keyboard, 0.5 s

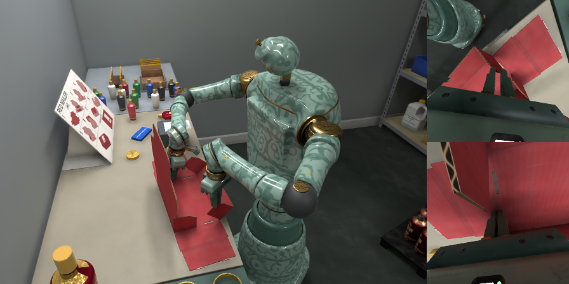R -164 859 1016, -15 99 -6, 40 0 -92, 3. L 15 767 776, 0 100 0, -60 0 -80, 12. Base. Camera 875, 0 56 83, 100 -1 0

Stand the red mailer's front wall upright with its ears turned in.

R> x3 L> a46 f21 s12 e14
